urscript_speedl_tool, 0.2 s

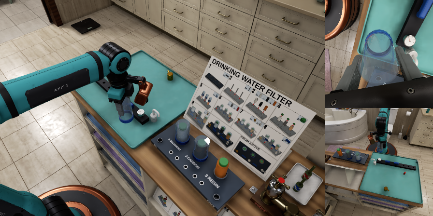R -166 677 627, -1 100 1, 27 0 96, 55. Camera 844, -2 74 67, 100 3 0

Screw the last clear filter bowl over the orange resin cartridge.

speedl(in_tool([-0.187, -0.123, -0.045, 0.01, 0.01, -0.70]), a=5)
rq_move(151)
